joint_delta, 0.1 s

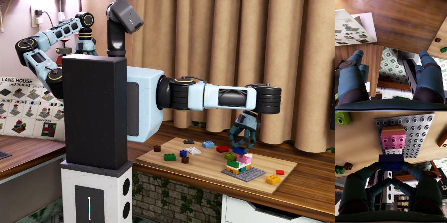R joints 89 84 -100 102 -72 98 -42, 335 -385 863, -40 23 -89, -50 -86 0, 41, tips 19 -28 130, 19 29 131, -19 6 125, -19 -5 125. L joints 126 62 -100 90 107 -112 120, 452 349 1106, 0 0 -100, 0 -100 0, 112, tips 19 66 131, 19 -66 131, -19 -66 131, -19 66 131. Torso joints 632. Base. Camera -1283 -651 1453, 91 32 -27, 33 -94 1

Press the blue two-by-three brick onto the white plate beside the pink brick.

R486508492512486495470485t500525491i500461483m500489494r500511494 L500500500500499500500500 B500500500
